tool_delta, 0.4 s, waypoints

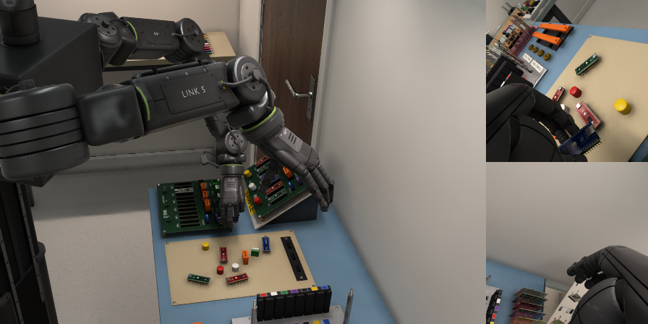R 96 517 728, 0 100 0, 97 0 -24, 81, tips 13 -10 103, 18 89 104, 3 90 105, -11 90 102, -24 88 86. L -10 944 1202, 6 100 0, 3 0 100, 17, tips 13 -24 105, 20 -53 106, 5 -54 105, -8 -35 50, -18 -34 45. Base. Camera 1020, 2 54 84, 100 -3 0

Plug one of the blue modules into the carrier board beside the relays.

R500500500500500500500 L592580496499495480485t500494498i499503499m500503499r500500500l500500500 B500500500
